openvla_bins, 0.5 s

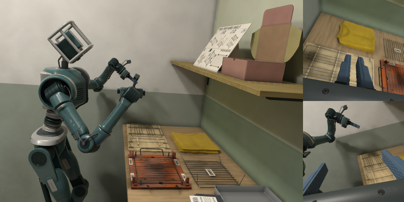R -110 -54 1373, -9 -13 99, 99 7 10, 110. L -114 -136 1843, 75 63 18, 12 13 -98, 12. Base. Camera 691, 9 -97 -21

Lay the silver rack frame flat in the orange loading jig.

128 128 128 128 128 128 255 139 165 166 112 57 139 29 128 128 128
